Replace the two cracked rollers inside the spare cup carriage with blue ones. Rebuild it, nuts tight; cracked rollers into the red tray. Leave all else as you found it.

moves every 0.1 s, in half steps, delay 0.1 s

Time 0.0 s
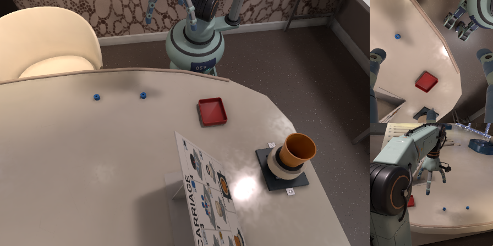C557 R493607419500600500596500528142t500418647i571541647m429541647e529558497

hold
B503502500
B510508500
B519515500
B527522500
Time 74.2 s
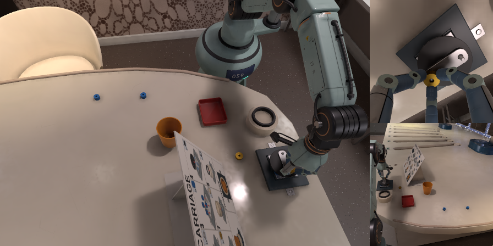C557 R580665316501600500574500567018t500483646i516508646m485509646e572578399

R500500500498402501500
R500500500501440502500
R500500500500478500500
R500500500500496500500t500512495i485492492m516491492
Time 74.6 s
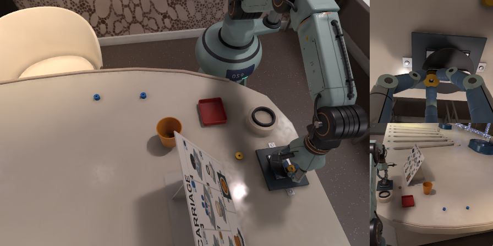C557 R581665316500600500526500597018t500483646i516508646m485509646e572578399

Rt500509496i487493494m513492494
Rt500507497i490495495m510494495
Rt500503499i497498499m504498499
R500500500t500499500i501500500m499500500
Rt500497500i502501500m497501500
Rt500496499i503502499m496502499
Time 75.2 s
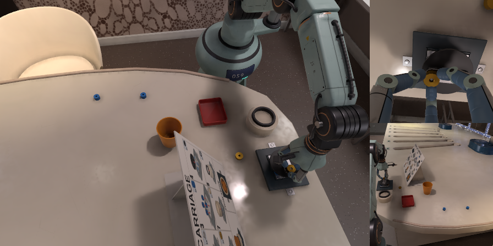C557 R581664316500600500526500597023t500481646i517509647m483509647e572578399

hold
Rt500498500i502501500
Ri501501500m498501500
R500500500500502500500t500498501i501501501
R500500500500516500500
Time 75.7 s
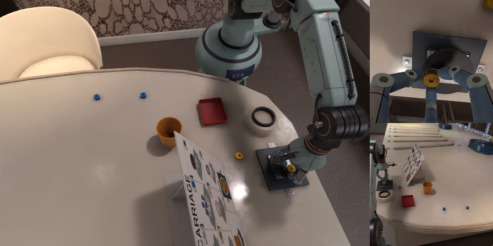C557 R581664316500600500526500597029t500478646i520511646m480511646e572578399

R500498500500534500500
R500498500500564500500
R500500500500588500500i500501500
R500500500500598500500
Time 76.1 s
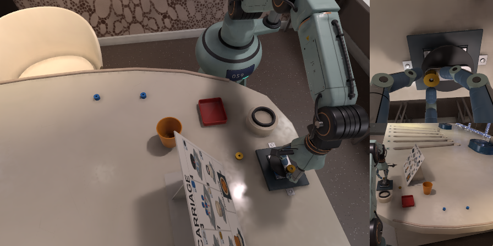C557 R581664316500600500559500581031t500476647i521511647m479511646e572578399

R500500500500602500500
R500500500500602500500
R500500500499600498500
R500500500499602498500
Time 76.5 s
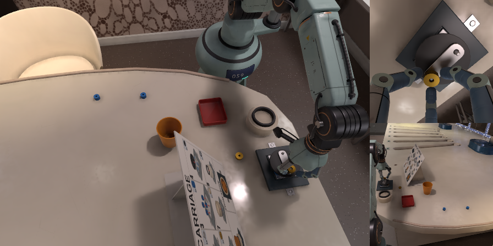C557 R581664316500600500599500516031t500476647i520512647m479511646e572578399

R500500500502602499500
R500500500502602499500
R500500500500602500500
R500500500500602500500
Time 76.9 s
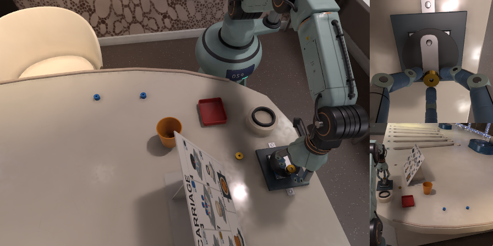C557 R581664316500600500582500442031t500476647i520512647m479511646e572578399

R500500500500602500500
R500500500499602498500
R500500500499600498500
R500500500502602499500
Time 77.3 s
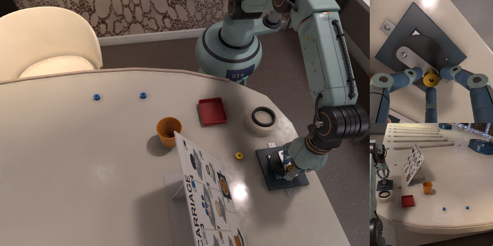C557 R581664316500600499517499401031t500476647i520512647m479511646e572578399

R500500500502602499500
R500500500500600500500
R500500500500600500500
R500500500500602500500
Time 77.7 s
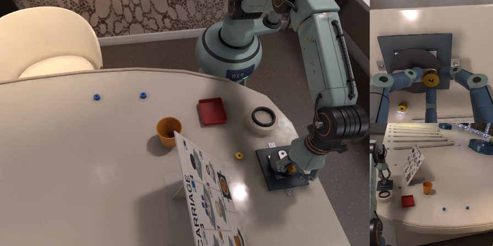C557 R581664316500600500443500418031t500476647i520512647m479511646e572578399

R500500500500602500500
R500500500500602500500
R500500500500602500500
R500500500500602500500
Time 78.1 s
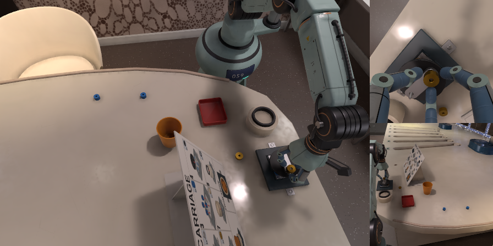C557 R581664316500600500404500472031t500476647i520512647m479511646e572578399

R500500500500600500500
R500500500500602500500
R500502500500602500500
R500500500500602500500
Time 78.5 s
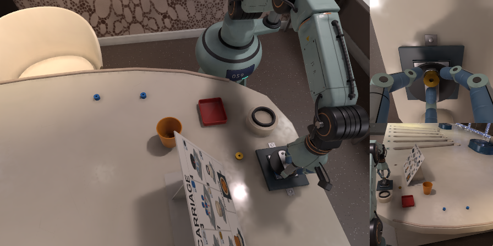C557 R581664316500600500417500556031t500476647i520512647m479511646e572578399

R500500500500594500500
R500500500500558500500
R500500500500520500500
hold
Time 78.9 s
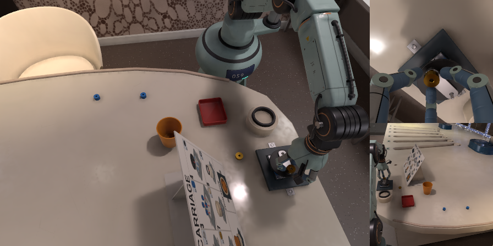C557 R581664316500600500458500591031t500476647i520512647m479511646e572578399

Rt500505500i496497500m504498500
hold
Rt500505500i496497500m504498500
Rt500505500i495497500m504498500
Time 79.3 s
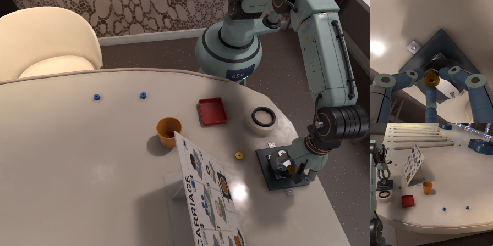C557 R581664316500600500459500591024t500480647i518510647m482510646e572578399

Rt500501500i499500500m504498500
Rt500505497i493496496m506497497
Rt500511495i486492492m513493493
Rt500513493i483490490m516491490
R500500500500494500500t500510495i487492493m512493493
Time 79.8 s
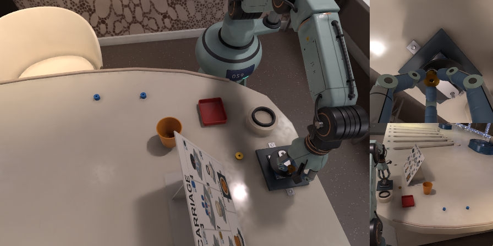C557 R581664316500600500459500591020t500483646i516509646m484509646e572578399

R501500502500456500500t500509496
R501498502500416500500m513494494
R500498500500398500500t500510495i486492492m514495493
R500500500498396501500t500512494i484491491m516494492
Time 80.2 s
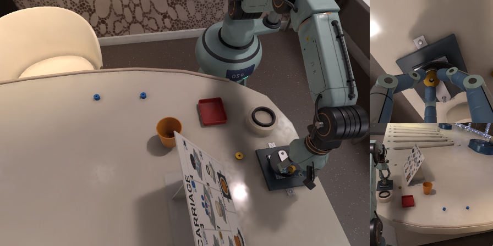C557 R581664316500600500425500566020t500483646i516509646m484508646e572578399

R500500500498396501500t500513494i483489490m518493491
R500498500500396500500t500513494i482488490m519492490
R500498500500396500500
R498500501500396500500m519493490
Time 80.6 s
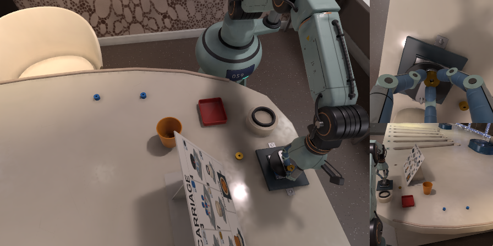C557 R581664316500600500400500492019t500483646i515509646m484508646e572578399

R500500500500394500500
R500500500500394500500
R500500500500396500500
R499500498500396500500
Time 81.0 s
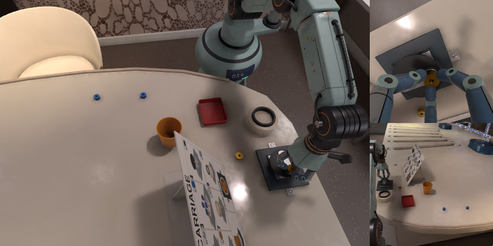C557 R581664316500600500444500417019t500483646i515509646m484508646e572578399

R499500498500396500500
R500500500500394500500
R500500500500396500500t500514493i484488489
R500500500498394501500
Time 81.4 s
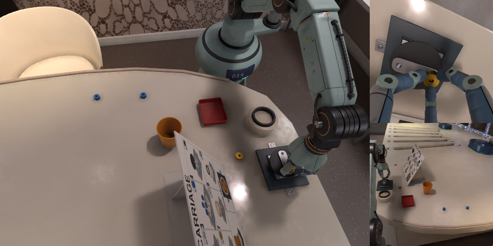C557 R581664316501600500522500402019t500483646i515509646m484508646e572578399

R500500500498398501500
R499500498501396502500
R499500498501394502500
R502500499500396500500
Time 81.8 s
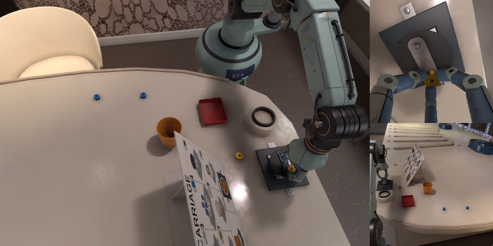C557 R580664316500600500585500447019t500483646i515509646m484508646e572578399

R502500499500396500500
R500500500500394500500
R500500500498396501500
R500500500498396501500
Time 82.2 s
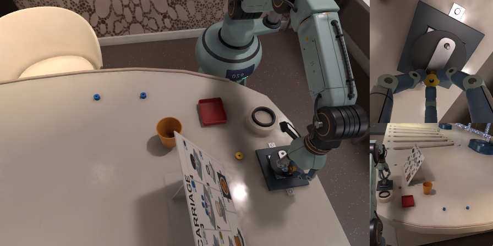C557 R580664316500600500597500524019t500483646i515509646m484508646e572578399

R502500499500396500500
R502500499500396500500
R500500500500396500500
R500500500500402500500
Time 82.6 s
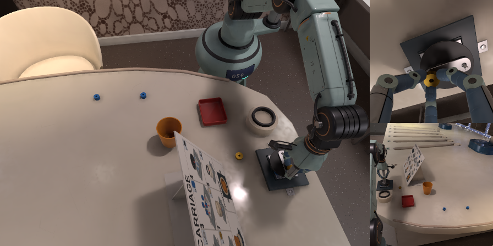C557 R580664316500600500551500586019t500483646i515509646m484508646e572578399

R500500500500440500500
hold
Rm519493490
R501500502500500500500
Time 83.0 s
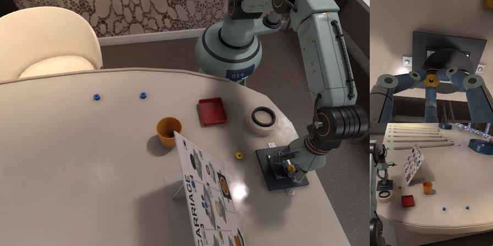C557 R581664316500600500526500597019t500483646i515509646m484509646e572578399

hold
Rt500510495i487491493m515495493
Rt500504499i495497498m505498498
Rt500499500i501501500m499500500
R500500500t500497500i503502500m497502500
Rt500496500i503502500m497502500
Rm498502500
Rt500498500i502501500
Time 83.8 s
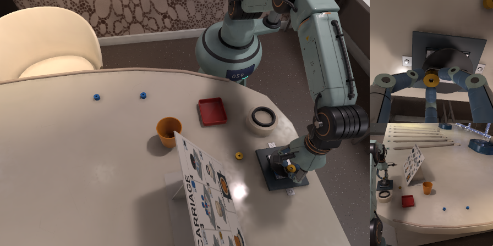C557 R581664316500600500526500597028t500478646i519511646m481511646e572578399

Rt500499500m499501500
R500500500500502500500t500499500
R500500500500516500500t500499500i501501500m499501500
R500498500500534500500t500499500
R500498500500562500500
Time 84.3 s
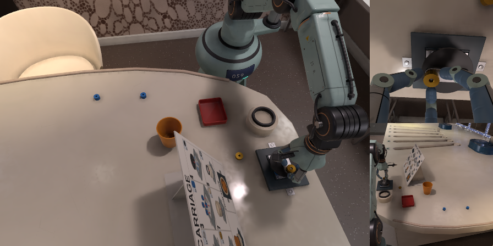C557 R581664316500600500534500594030t500477646i520512646m480511646e572578399

R500500500500588500500
R500500500500600500500
R500500500500600500500
R500500500500602500500
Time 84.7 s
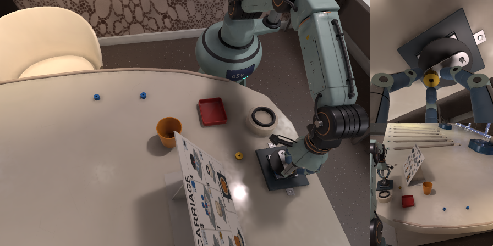C557 R581664316500600500590500544031t500476646i520512646m480512646e572578399

R500500500500602500500
R500500500500602500500
R500500500502602499500
R499500498501602497500
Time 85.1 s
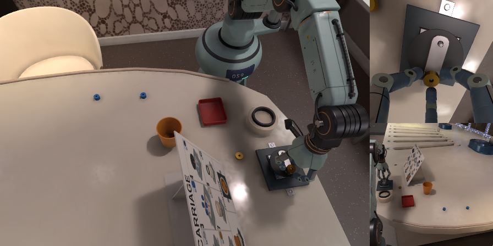C557 R581664316500600500597500477031t500476646i520512646m480512646e572577400

R499500498500600500500
R500500500500600500500
R501500502500602500500
R500500500500602500500
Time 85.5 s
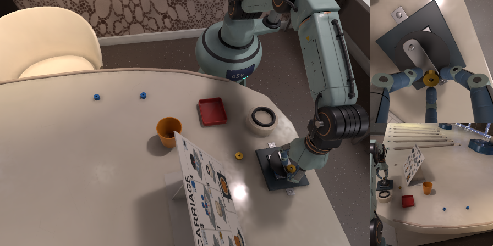C557 R581664316500600500545500411031t500476646i520512646m480512646e572578399

R500500500500602500500
R500500500499600498500
R500500500499600498500
R500500500502602499500
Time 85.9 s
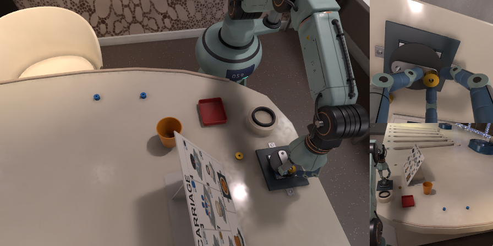C557 R581664316500600499470500405031t500476646i520512646m480512646e572578399

R500500500502602499500
R500500500500600500500
R500500500500602500500
R500500500500602500500
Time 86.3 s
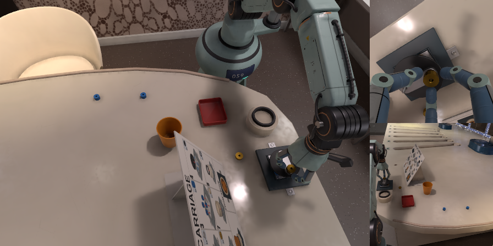C557 R581664316500600500411500454031t500476646i520512646m480512646e572578399

R500500500500602500500
R500500500500602500500
R500500500500600500500
R500500500500602500500
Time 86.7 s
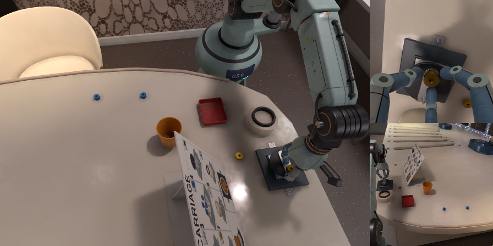C557 R581664316500600500404500529031t500476646i520512646m480512646e572578399

R500500500500602500500
R500500500500602500500
R500500500500594500500
R500500500500558500500
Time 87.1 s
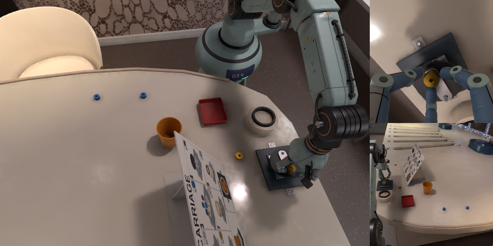C557 R581664316500600500451500587031t500476646i520512646m480512646e572578399

R500500500500520500500
hold
Rt500505500i496497500m504498500
hold
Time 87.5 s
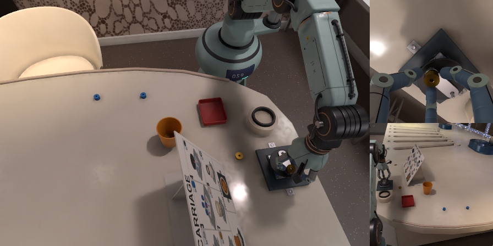C557 R581664316500600500459500591030t500477646i520512646m480511646e572578399

Rt500505500
Rt500505500i496498500m504498500
Rt500505500i496498500m504498500
Rt500502499i497498499m502499499
Rt500507496i490494495m509494495
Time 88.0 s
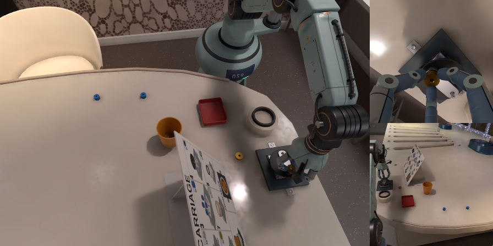C557 R581664316500600500459500591021t500482647i516509647m483510647e572578399

Rt500513493i483490490m516490490
R500502500500494500500t500515492i481489488m518489489
R500500500500456500500t500514493i482490489m518490490
R500500500500416500500
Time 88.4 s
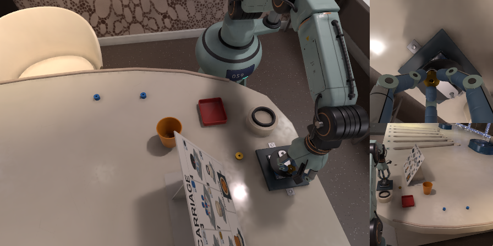C557 R580664316500600500446500584018t500483646i515509646m484508646e572578399

R501500502500398500500i483489490m518491490
R501500502500396500500i484489490
R500500500500394500500
R500500500500396500500
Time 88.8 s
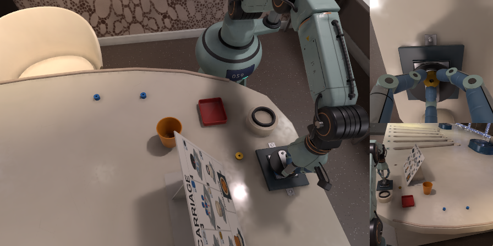C557 R581664316500600500402500521018t500483646i515509646m484509646e572578399

R500500500498396501500
R500500500498396501500
R500500500500396500500
R499500498500394500500
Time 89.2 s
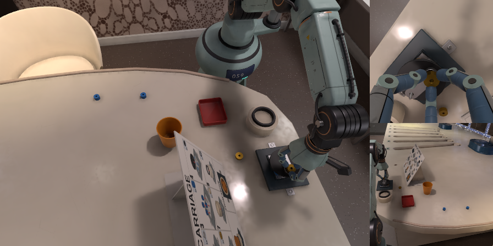C557 R581664316500600500412500453018t500483646i515509646m484509646e572578400

R499500498500396500500
R500500500500396500500
R500500500500394500500
R499500498500394500500
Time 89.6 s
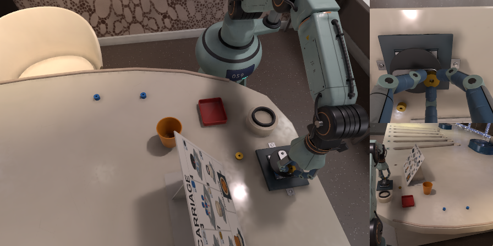C557 R581664316500600500481500402018t500483646i515509646m484509646e572578399

R499500498500394500500
R500500500498396501500
R500500500498396501500
R500500500501396502500
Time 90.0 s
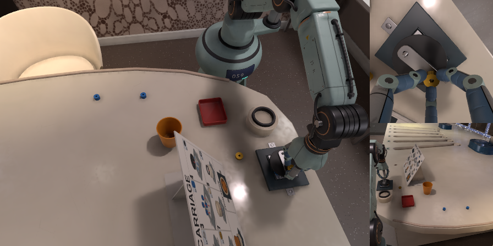C557 R581664316500600499558499418018t500483646i515509646m484509646e572577400

R500500500501396502500
R502500499500396500500
R502500499500394500500
R500500500500394500500
